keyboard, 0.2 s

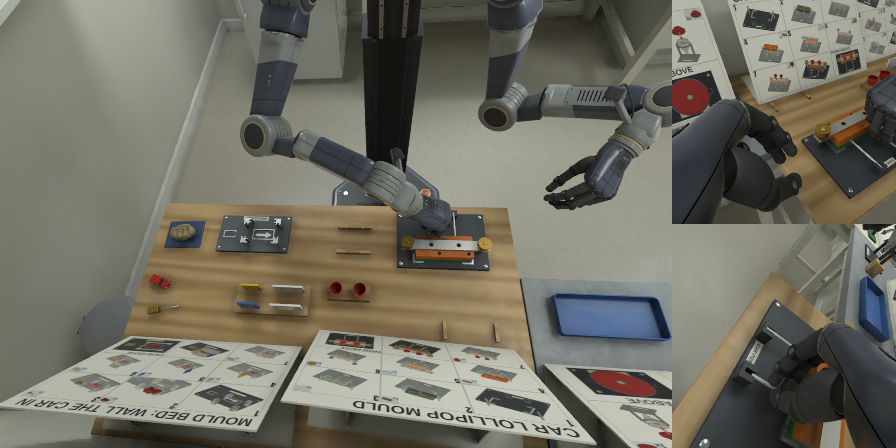R 151 791 397, 0 100 0, 100 0 -8, 0, tips 15 41 124, 24 55 125, 6 55 126, -10 40 63, -21 39 57. L 395 675 403, -59 80 5, 28 15 95, 16, tips 15 -31 124, 23 -62 125, 7 -62 125, -10 -40 66, -21 -39 60. Base. Camera 1647, -9 88 46, 100 10 0

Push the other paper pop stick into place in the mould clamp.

R> w2 middle 0 -1 0 ring 0 0 -2 little 0 1 -1
